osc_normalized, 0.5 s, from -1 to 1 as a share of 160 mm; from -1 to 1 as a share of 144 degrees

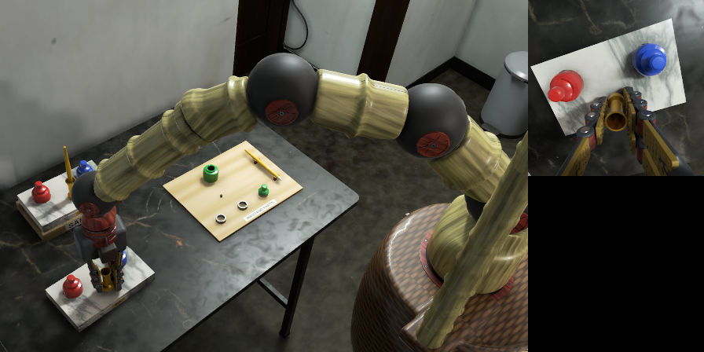R 520 523 801, 0 0 -100, -15 -99 0, 22. Base. Camera -181 818 1899, 49 -50 -71, -63 -77 11

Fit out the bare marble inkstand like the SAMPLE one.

[0.003, 0.003, -0.002, 0.000, -0.001, -0.416, 0.78, 0.000, 0.000, 0.000]
